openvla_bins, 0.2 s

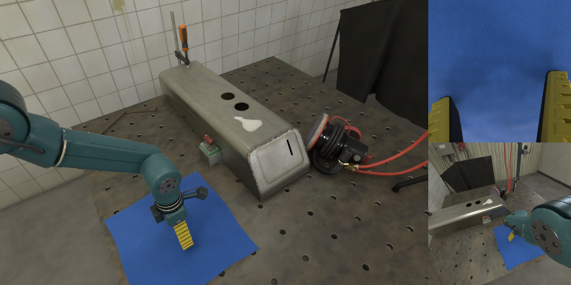R -102 239 704, 5 72 69, 53 57 -63, 92. Base. Camera 1521, -5 -72 -69

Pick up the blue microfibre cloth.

128 130 130 128 128 128 255 128 128 128
